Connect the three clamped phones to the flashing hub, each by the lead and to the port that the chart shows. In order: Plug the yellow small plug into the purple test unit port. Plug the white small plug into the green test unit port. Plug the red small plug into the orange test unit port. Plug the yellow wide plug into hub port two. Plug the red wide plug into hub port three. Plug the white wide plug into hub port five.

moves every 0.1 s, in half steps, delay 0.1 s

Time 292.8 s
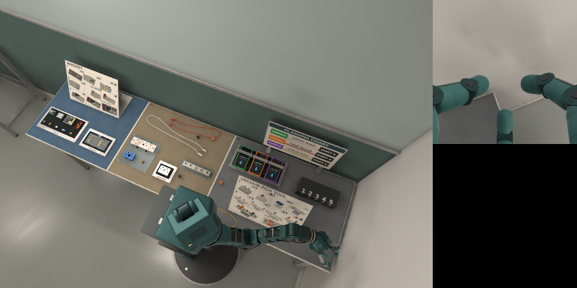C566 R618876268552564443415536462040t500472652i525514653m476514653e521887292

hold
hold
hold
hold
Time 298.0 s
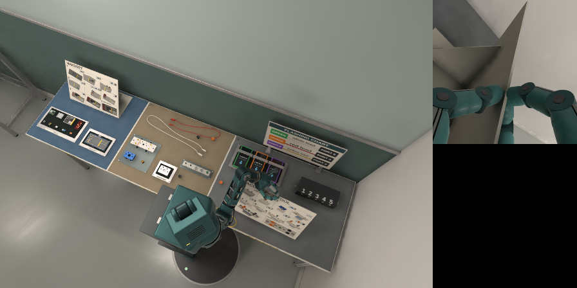C566 R568891342565546440459455421000t500489648i505503646m495503647e493892316

R595498458
R593500457
R592498458
R591498460
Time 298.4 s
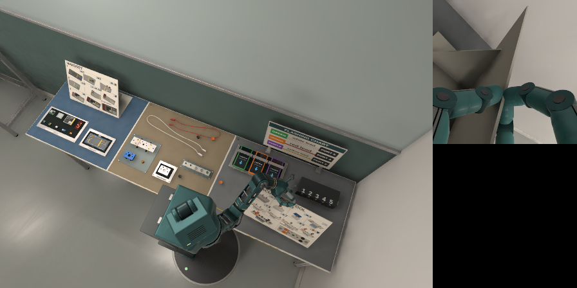C566 R588891333564546439459454421000t500489648i505503646m495503647e502891315

R593498461
R590502462
R581504465
R558514482498496499500
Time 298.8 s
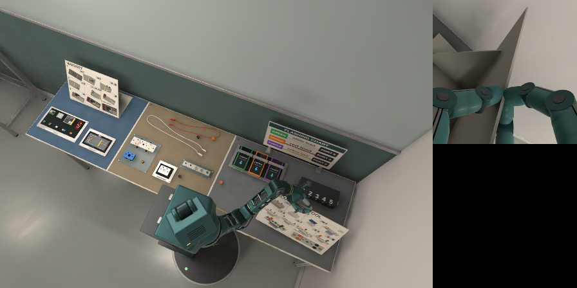C566 R608892325564546439458454421000t500489648i505503646m495503647e513887314

R537522502498492499500
R522524518500490500500
R515520528503490499500
R512518529500490500500
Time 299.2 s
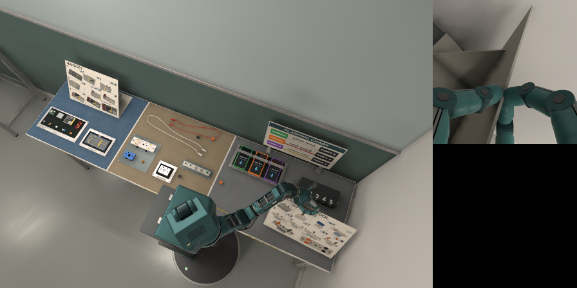C566 R616896326567546442462454420000t500489648i505503646m495503647e517885313

R510516525500490500500t500523485
R505510515
R501510506
hold
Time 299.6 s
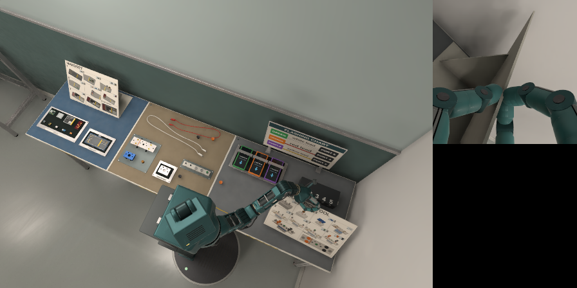C566 R618897330570545445465454418000t500489649i505503646m495503647e518884314

hold
R503502502500500500500
hold
R502502501
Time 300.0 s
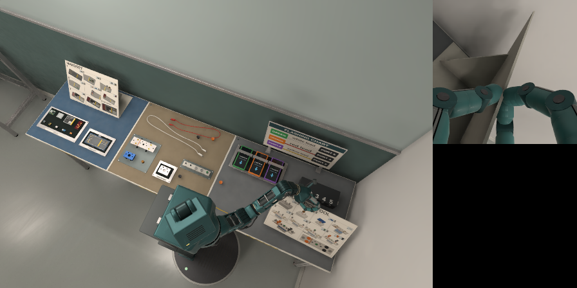C566 R618897330570545444465454419000t500489649i505503646m495503647e518884315

hold
hold
R500500500500500500500
hold
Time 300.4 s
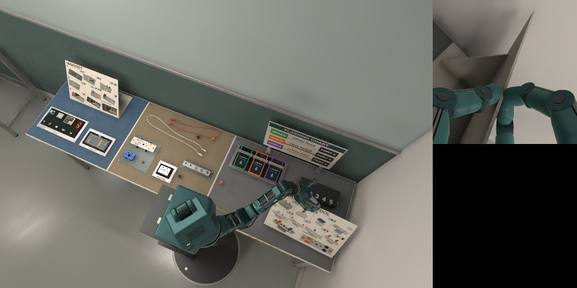C566 R618897330570545444465454419000t500489649i505503646m495503647e518884315

Rm524486478
Ri477487479
Rm523487478
Ri478487479
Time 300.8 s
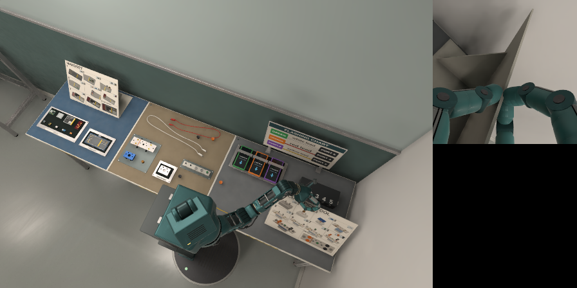C566 R618898330570544444465453419000t500489649i505503646m495503647e518884315

Rt500517490i485491486m516491486
Rt500505498i498499497m502499497
Rt500499500i504502500m496502500
Rt500499500i505503501m495503501
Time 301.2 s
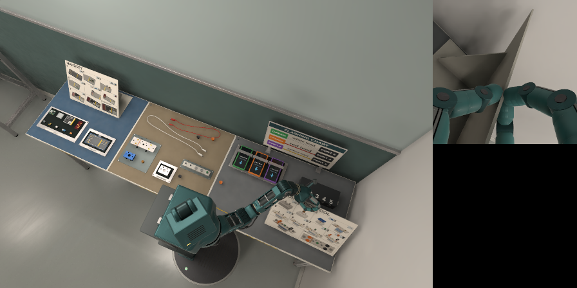C566 R618897330570544444465454419001t500488649i506504646m494504646e518884315

Rt500498500i505503501m495503501
Ri503502501m497501501
R500500500i501500500m499500500
R501496506502498501500t500500499i499499500m501499500
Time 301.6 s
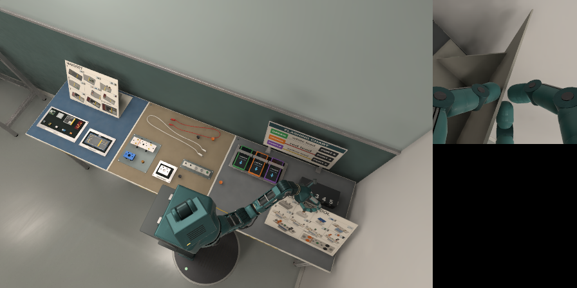C566 R618897330570544444465454419010t500485649i511506647m489506647e518884315

R503482514502498504500i498499500
R511448528m502499500
R519426538t500499501i501501501m499501501
R514448527t500497502i505503503m495503503
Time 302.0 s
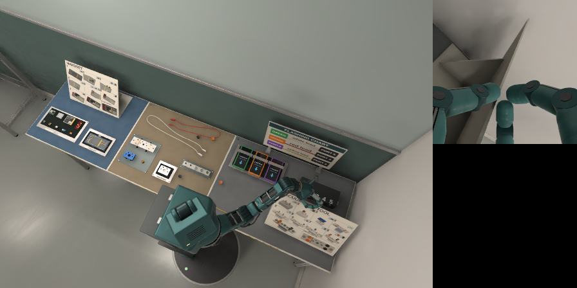C566 R620890334570546446466454418007t500486648i509505647m490506647e521882317

Rt500495503i507504504m493504504
Rt500495503i507504505m493504504
Ri505503503
Rt500498501
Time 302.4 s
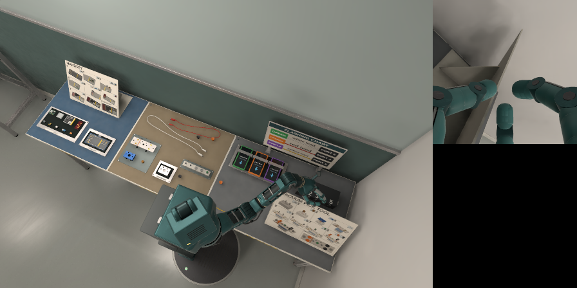C566 R621886337570546445466454418021t500480652i516509651m483510651e524878320

R500500500t500500501
R477496518512494507500t500502500i498499500m501499500
R441488546527486521500t500506497i492496497m507496497
R418484564538480531500t500503499i498499500m502499500
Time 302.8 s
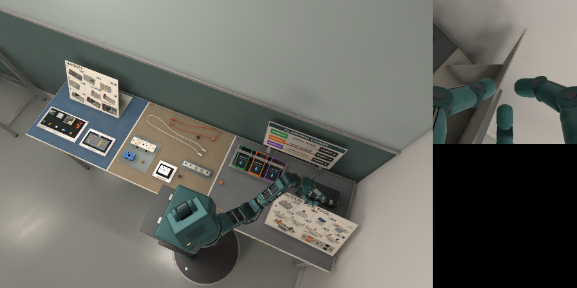C566 R617886339570552451471458414022t500481653i517510652m483510652e524878320

R411482567541478533500t500499501i501500501m499500501
R411486567542476535500t500497502
R411490567543476536500
R412496565543476536500t500499500
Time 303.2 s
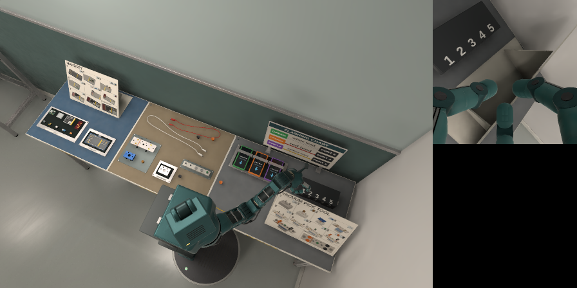C566 R598883354560578481494481402021t500481653i516509652m484509652e522879321

R411506563545476538500
R410520557547476539500
R409534551546476540500
R411550544546474540500
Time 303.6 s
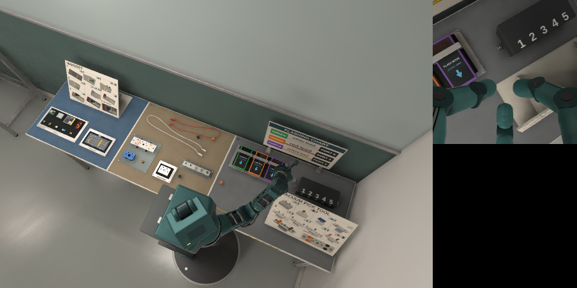C566 R579886368537591518512514402021t500481653i517510652m483510652e521882317

R415562539547474539500
R420570533545476538500
R423576529543478536500
R425582526544478535500
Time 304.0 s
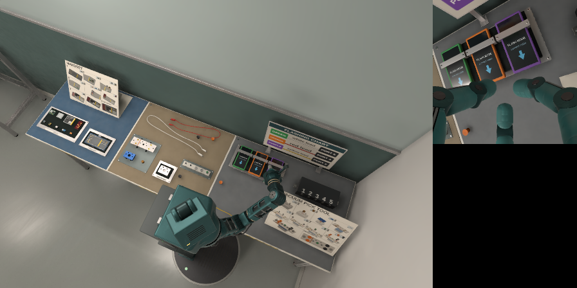C566 R560899377506586551521549415022t500481653i517510652m483510652e511890308

R425584526544478535500
R445560520532484525500
R475526510514492511500
hold
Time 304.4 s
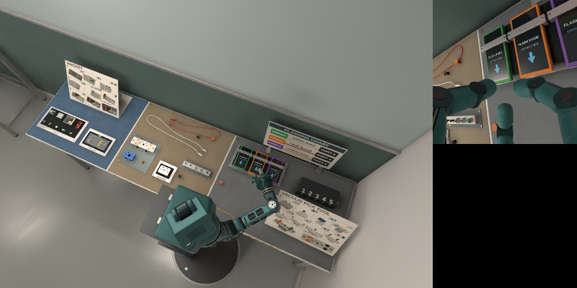C566 R546913383482569570518572434022t500481653i517510652m483510652e501894301

hold
R493504496498498499500
R457520482489488495500
R417538467479478489500
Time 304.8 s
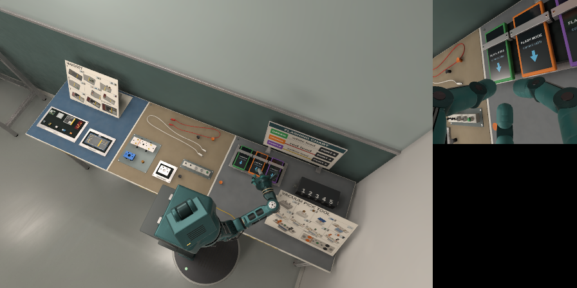C566 R544914382481569569520572433022t500481653i517510652m483510652e501894301

R396546459472474487500
R394548458471472486500
R396548459471472486500
R396550459471472486500
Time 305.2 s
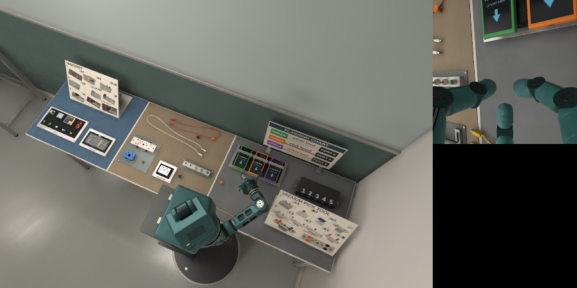C566 R523924373477584550540555426022t500481653i517510652m483510652e490897297

R396550459471472486500
R395548460472472487500
R395548460472472487500
R396548459472472487500
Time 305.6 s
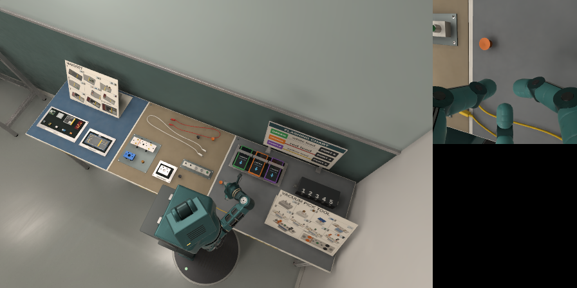C566 R501935364478594526559534427022t500481653i517510652m483510652e479898291

R396548459472472487500
R395550460472474487500
R395550460472474487500
R401546462474474489500
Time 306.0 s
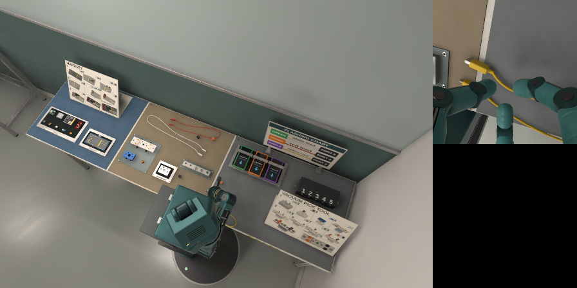C566 R478946354486599502576512436022t500481653i517510652m483510652e474898282

R428534472481482493500
R458520483489490495500
R483508494496496500500
hold
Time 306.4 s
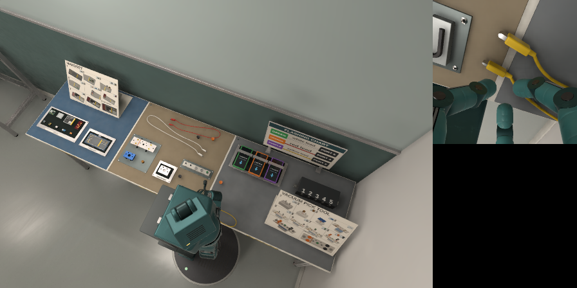C566 R465952348493599488583499445022t500481653i517510652m483510652e477897280

hold
hold
R509510515475502517500
R519516531455506531500
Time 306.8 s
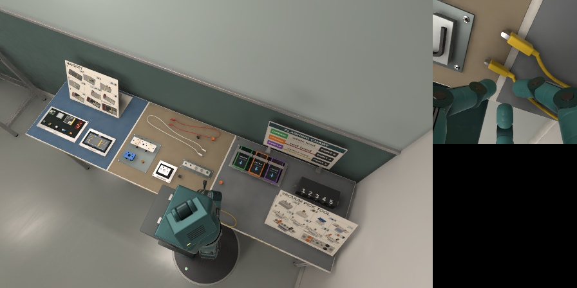C566 R465953348491599486583500445022t500481653i517510652m483510652e477897280

R519514531465506525500
R509514513484502511500
R503514499
R499510494501500498500
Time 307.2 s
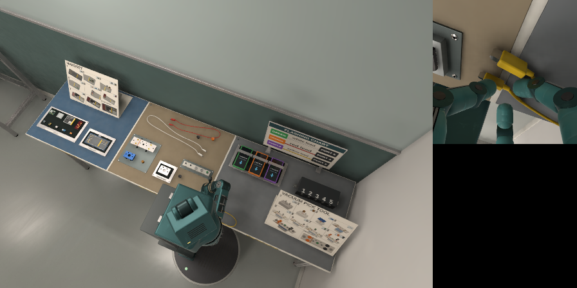C566 R467956352476591466582500442022t500481653i517510652m483510652e480898297

R494502491508500495500
R491500487514500490500
R491500485522500483500
R488500481527500479500
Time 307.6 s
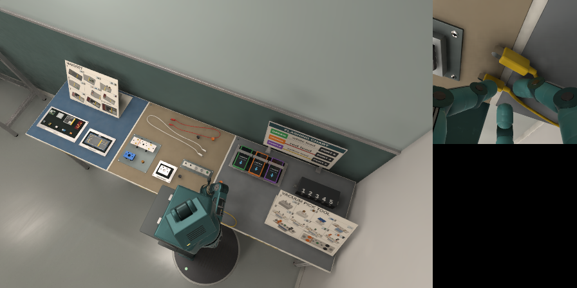C566 R467956351481594473582500442021t500482652i517510652m483510652e479898294

R486502477533500481500t500498501
R487504475537500483500
R490508478531500489500
R497512486522500495500t500497502
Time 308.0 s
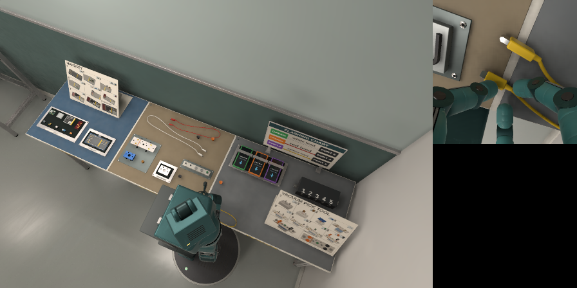C566 R464956348493600497582504442021t500482652i517510652m483510652e476897276

R499510497513500501500
R502506501508500505500t500500501
Rt500499500
Rt500499500
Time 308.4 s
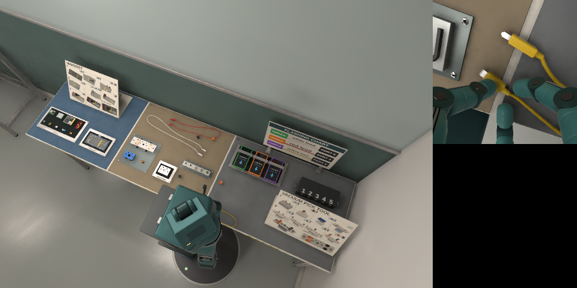C566 R464958347492599506581510443021t500481653i517510652m483510652e475895268

hold
hold
R499502502499510502500
R495502504499518502500
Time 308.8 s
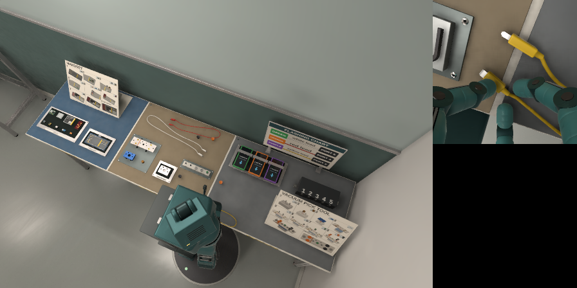C566 R464958347491599507581511442022t500480652i517510652m483510652e475895268

R492500505502520501500
R492500505502520501500t500499500
R490500508500514500500
R485500512
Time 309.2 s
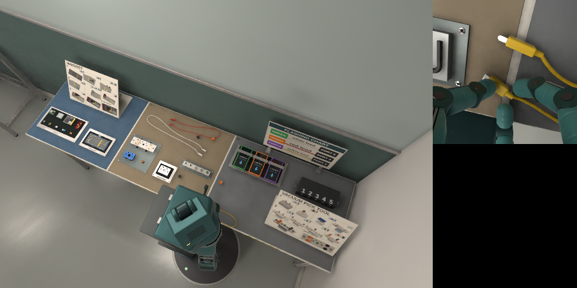C566 R463958348491599508572512431022t500480652i517510652m483510652e476895266

R488504511496500495500t500501500
R494508506490500489500
R498508503487500487500
R498506503487500487500
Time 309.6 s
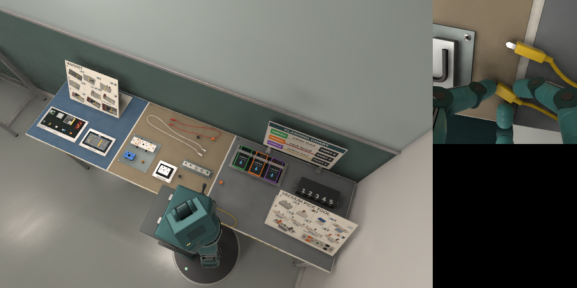C566 R461959350497600503571505430021t500481652i517510652m483510652e479895269

hold
Rt500499500i498499500m502499500
Ri496497500m504498500
hold
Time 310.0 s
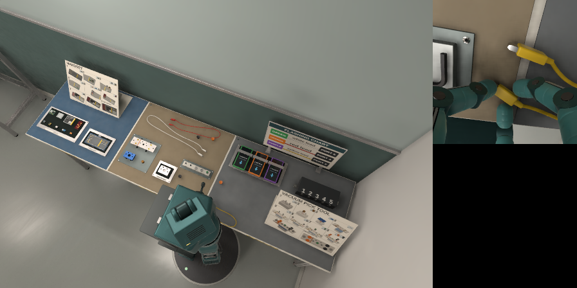C566 R461959350501600499571499430020t500481652i516509653m484509652e480896273

Ri499500500m504498500
Rm504497500
Rm504497500
Rt500501500i496498499m502499499
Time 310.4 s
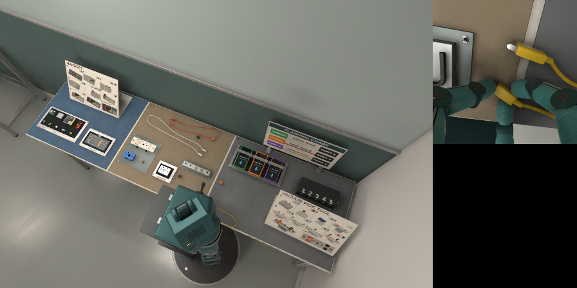C566 R461959350501600499571499430017t500480652i515509653m487507653e480896273

Rt500506498i489494495m508496495
Rt500511495i484490491m513492491
Rt500512494i482490489m515491490
Rt500511495
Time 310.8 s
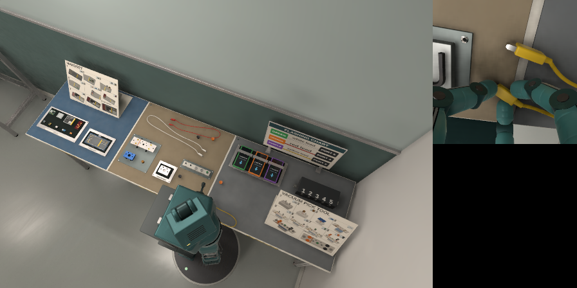C566 R461959350501600499571499430014t500482651i514508653m489506651e480896273

Rm514492492
R498502499501500503500
R500502496512500515500
R503502492527498529500
R504500490538498541500
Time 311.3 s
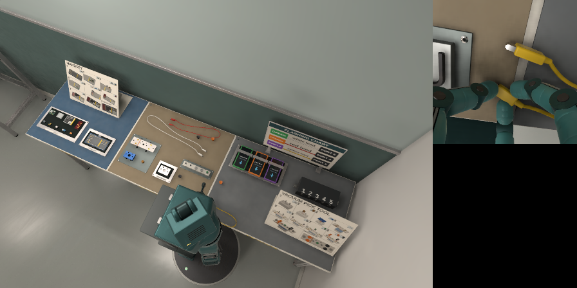C566 R461959350497600502571504430012t500484651i513508652m489506651e479896271

R504498490544500546500t500504498i483490490m514492491
R505500492546502548500
R507502497547502549500
R506502499545502545500
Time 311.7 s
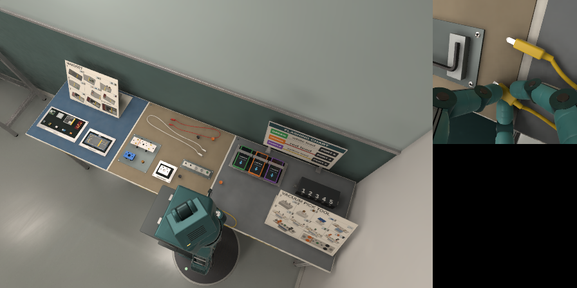C566 R461959348467589531564545438009t500488649i513508652m490506651e466893264

R506504499539502539500
R504502500526500526500i484491491
R501498503
R498486503494500494500m514492492
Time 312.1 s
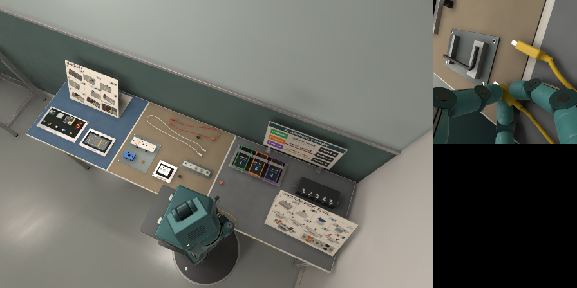C566 R462958348446566553547575454009t500488649i513508652m490506651e461895275

R496468502483500482500
R497468501485500483500
hold
Rm514492491
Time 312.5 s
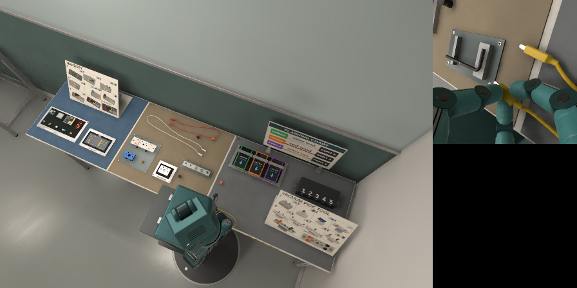C566 R462954349452574547553567448009t500488649i513508652m490506651e459893269

R501500503
hold
hold
R507482500502502501500t500507497i481489489m516490490
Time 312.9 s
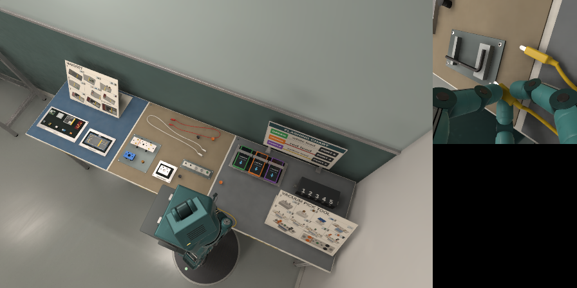C566 R462953349452574547553567448009t500488649i513508652m490506651e459893269

R516462501503502502500t500509495i478488486m519489487
R527442503506502506500m520488486
R535428505507504507500i478487486
R544410509509504508500t500509495
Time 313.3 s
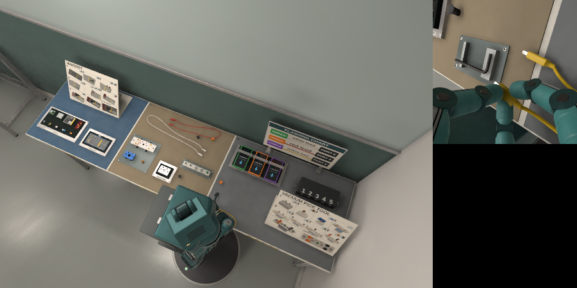C566 R465946349451572549551569449008t500489649i513507652m490506651e457893271

R549396509510504511500
R554390508510506511500
R555388506511506509500
R556388504509506508500
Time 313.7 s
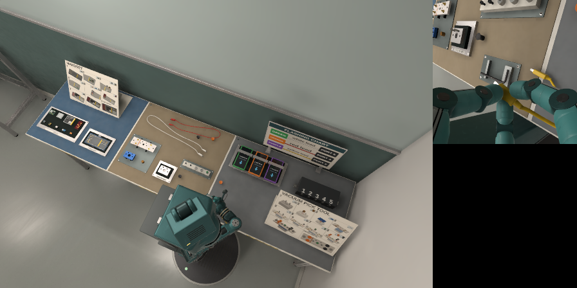C566 R475925351449565556544576452008t500489649i513507652m490506651e456894277

R558390501509508508500
R563390497507508507500
R564390493506508506500
R566392489506510506500
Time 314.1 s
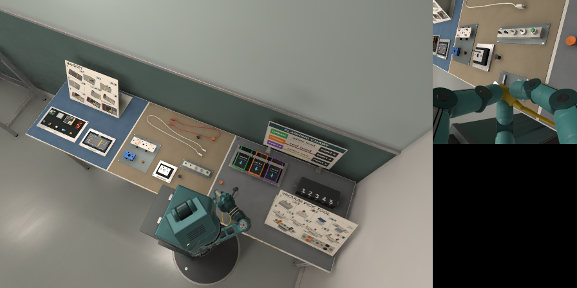C566 R488901351449559563538581455008t500489649i513507652m490506651e464897285

R568394486504510505500
R571394485503510502500
R572394483503510502500
R571396481503512502500
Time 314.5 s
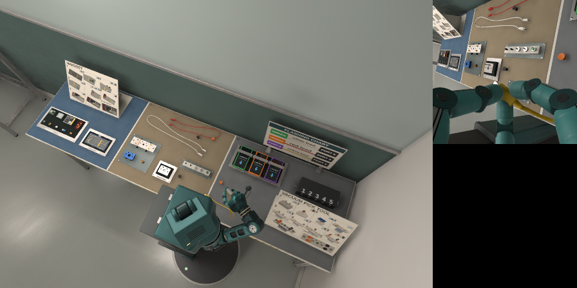C566 R502878348452556568533583454008t500489649i513507652m490506651e482898291

R572400479503512502500
R577404475503514502500
R585410470503518502500i478488486
R589418464503520502500i478488486
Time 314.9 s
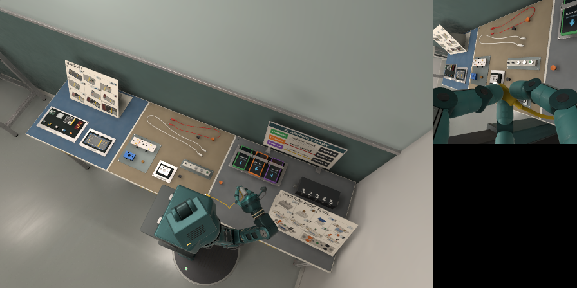C566 R518857344458555572527584453008t500489649i513507652m490506651e507893291

R591426460503524502500i478488486
R596436456504526500500i478488486
R599444451503528499500i478488486
R601450448503530499500i478488486
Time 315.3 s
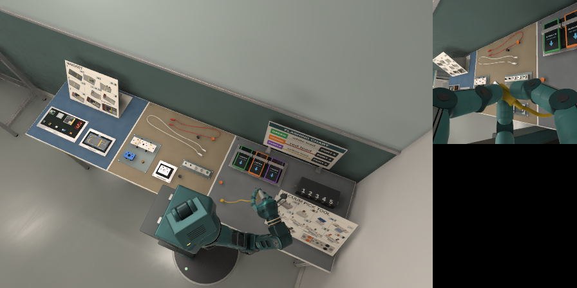C566 R538841336470552580518585451008t500489649i513507652m490506651e526883284

R602456446503532499500i478488486
R604460447502532501500i478488486
R605462445502532501500i478488486
R605468445501534498500i478488486
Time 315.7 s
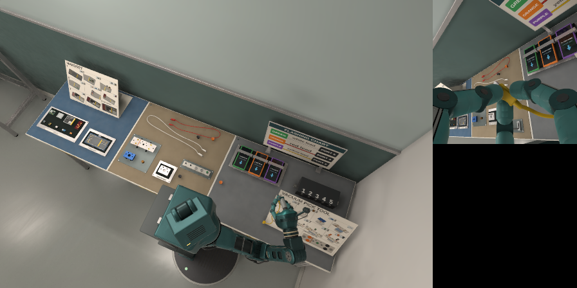C566 R560831324488551585507586450008t500489649i513507652m490506651e536873275

R608476445501534498500i478488486
R608484445501536498500i478488486
R610490444500536500500i478488486
R610496444498536499500i478488486
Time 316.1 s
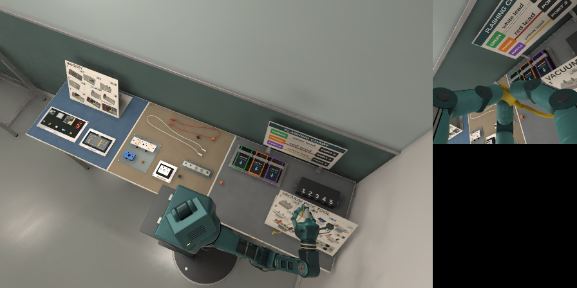C566 R584825312509550586494587451008t500489649i513507652m490506651e541865267

R608502445498536499500i478488486
R596506452498532499500i478488486
R583508458501528498500i478488486
R568506467499524497500i478488486
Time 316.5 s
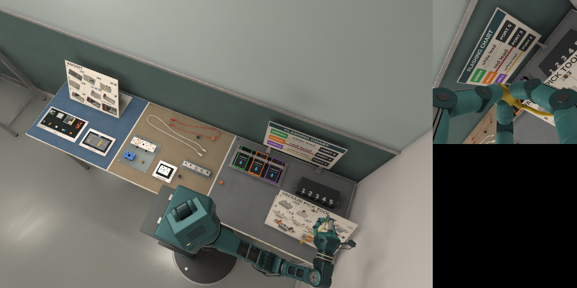C566 R607825300529550581482586453008t500489649i513507652m490506651e545859263

R554506475498520499500i478488486
R539504482498514499500i478488486
R527504486500510500500i478488486
R514502492i478488486
